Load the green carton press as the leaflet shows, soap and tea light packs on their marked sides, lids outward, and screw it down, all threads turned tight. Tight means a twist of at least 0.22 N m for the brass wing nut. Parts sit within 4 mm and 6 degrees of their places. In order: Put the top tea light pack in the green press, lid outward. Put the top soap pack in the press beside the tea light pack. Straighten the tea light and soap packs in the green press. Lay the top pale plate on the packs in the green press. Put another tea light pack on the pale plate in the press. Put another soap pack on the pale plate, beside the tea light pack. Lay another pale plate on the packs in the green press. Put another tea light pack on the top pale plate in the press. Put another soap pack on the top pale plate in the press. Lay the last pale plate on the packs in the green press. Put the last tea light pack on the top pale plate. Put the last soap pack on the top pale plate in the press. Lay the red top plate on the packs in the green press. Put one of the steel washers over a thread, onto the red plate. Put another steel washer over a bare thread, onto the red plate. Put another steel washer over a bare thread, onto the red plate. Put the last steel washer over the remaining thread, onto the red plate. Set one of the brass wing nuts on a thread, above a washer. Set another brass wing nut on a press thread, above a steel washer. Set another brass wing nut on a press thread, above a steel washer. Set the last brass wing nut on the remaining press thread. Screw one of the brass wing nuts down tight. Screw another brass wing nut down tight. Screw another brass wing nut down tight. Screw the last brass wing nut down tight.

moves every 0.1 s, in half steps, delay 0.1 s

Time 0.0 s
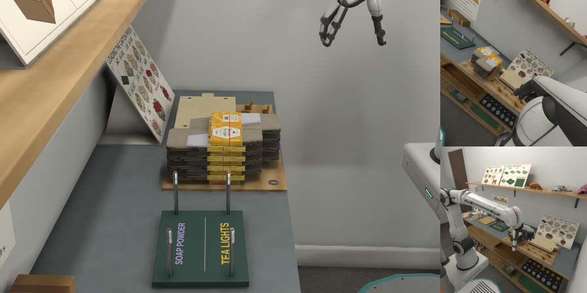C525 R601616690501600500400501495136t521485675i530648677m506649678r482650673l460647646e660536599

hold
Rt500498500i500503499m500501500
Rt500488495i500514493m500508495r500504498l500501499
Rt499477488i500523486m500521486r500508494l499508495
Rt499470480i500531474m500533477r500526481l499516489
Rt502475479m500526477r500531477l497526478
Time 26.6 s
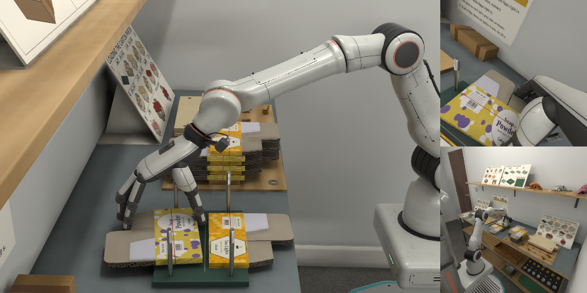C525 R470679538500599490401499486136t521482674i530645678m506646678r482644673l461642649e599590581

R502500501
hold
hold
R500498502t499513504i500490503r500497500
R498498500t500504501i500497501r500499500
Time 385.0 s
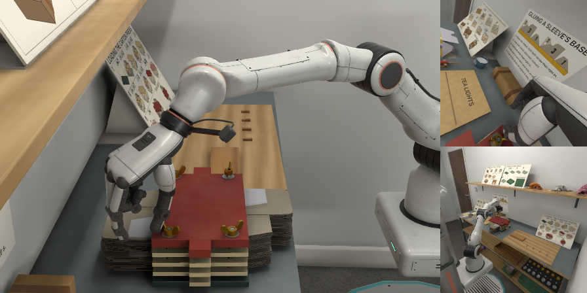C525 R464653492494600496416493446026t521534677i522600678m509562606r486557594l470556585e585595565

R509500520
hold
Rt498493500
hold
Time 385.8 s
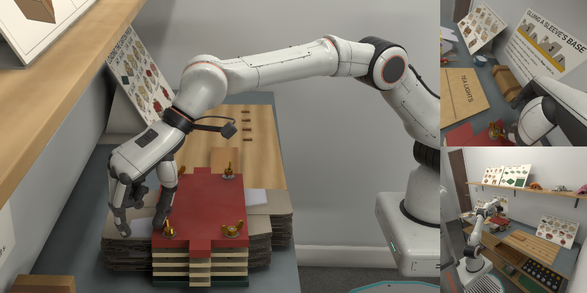C525 R465653495494600496416493446026t521534676i522600678m509562606r486557594l470556585e586594566

R516500514
R518500514
R517500508t499493501
R513500503
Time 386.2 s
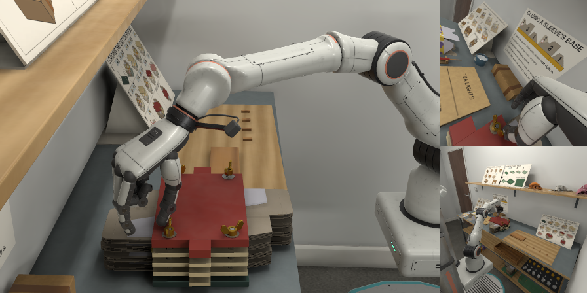C525 R467653497494600496416493446028t519532677i522600678m509562606r486557594l470556585e589591568

Rt502495501
Rt504496500
hold
R508498500t505497500
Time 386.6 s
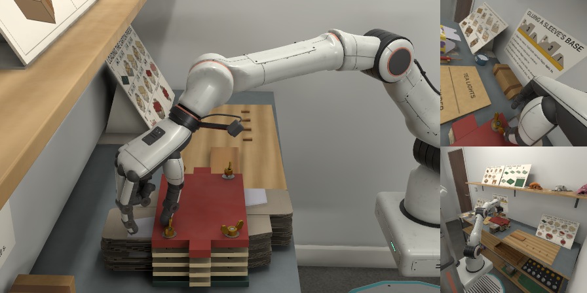C525 R467653498494600496416493446029t518531677i522600678m509562606r486557594l470556585e590590568

R515498500
R523498500t506497501
R526498497t506497501
R523498494t506497501
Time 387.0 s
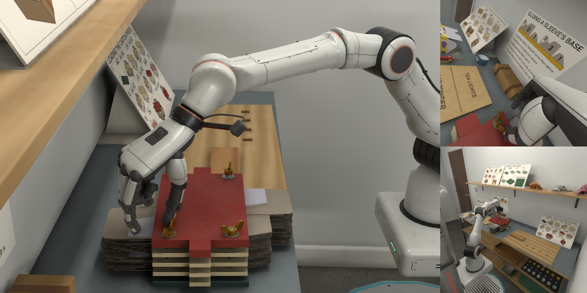C525 R470653498494600496416493446028t519532676i522600678m509562606r486557594l470556585e592588569

hold
Rt506496501
R508498498t506496501
hold
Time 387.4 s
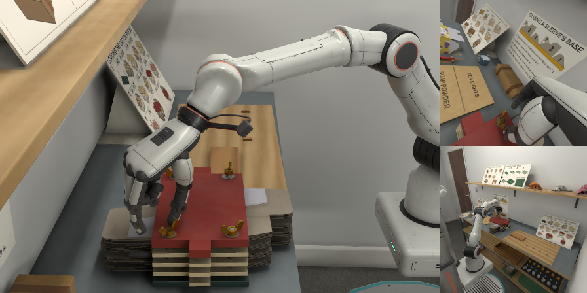C525 R471653498494600496416493446027t520533677i522600678m509562606r486557594l470556585e593587569

Rt507496501
R515498492
R519498487
R521498484t506496500
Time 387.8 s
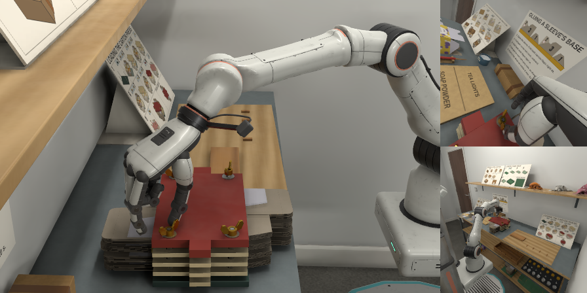C525 R473653497494600496416493446027t521533677i522600678m509562606r486557594l470556585e594587569

R517498485
R514498488
hold
Rt509497501
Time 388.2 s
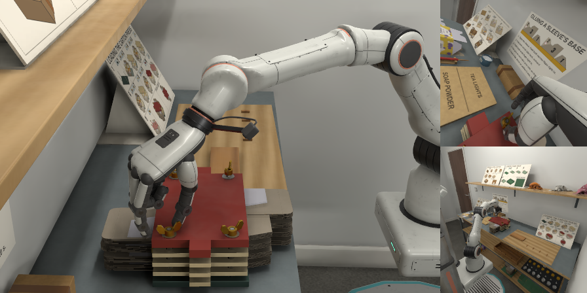C525 R474653496494600497417493445028t519532676i522600678m509562606r486557594l470556585e595587569

hold
R509496494
R511496487t510498500
R514498480
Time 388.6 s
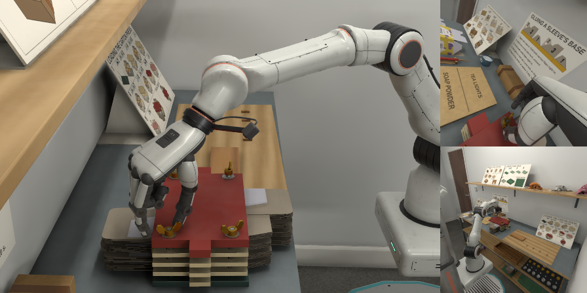C525 R474653495494600497417493445029t519531677i522600678m509562606r486557594l470556585e595587568

R513498478t511499500
R512498481
R509498485t512502500
Rt513504500
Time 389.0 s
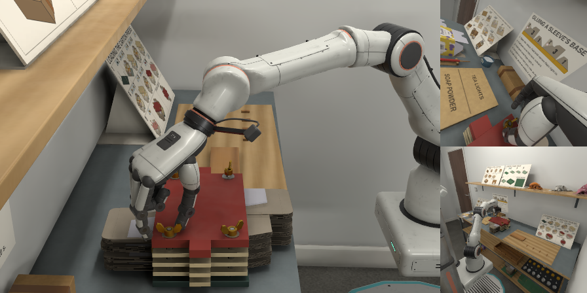C525 R475653493494600497417493445032t519528677i522600678m509562606r486557594l470556585e595587567

Rt513505500
Rt513506500
Rt513507500
Rt513508500
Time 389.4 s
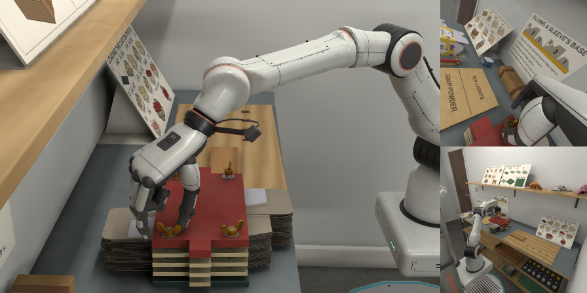C525 R475653493494600497417493445032t520528677i522600678m509562606r486557594l470556585e595587567

Rt512508499
Rt512508499
R506498484t512509499
R505496478
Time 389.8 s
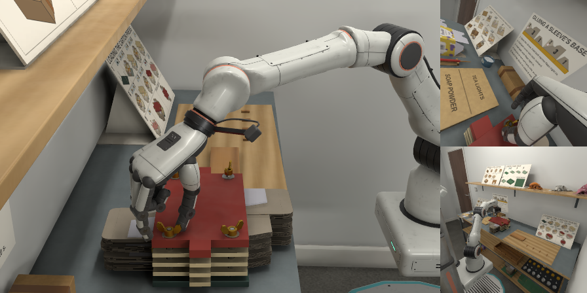C525 R475653493494600497417493445030t521530677i522600678m509562606r486557594l470556585e595587567

R502496477t512509499
R502498477t513512498
Rt514515498
Rt515517497
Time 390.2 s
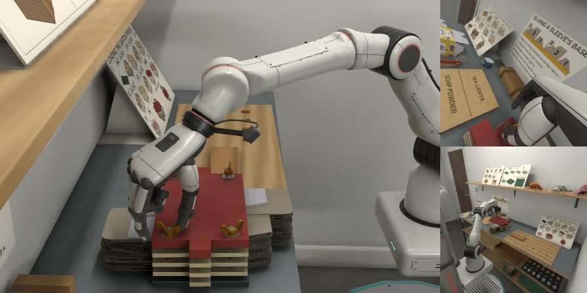C525 R474653491494600497417494445035t519525677i522600678m509562606r486557594l470556585e593588566

Rt516519497
Rt516521497
R504498484t516522496
R503498481t517523496
R503498479t517525496
R500498477t518527495
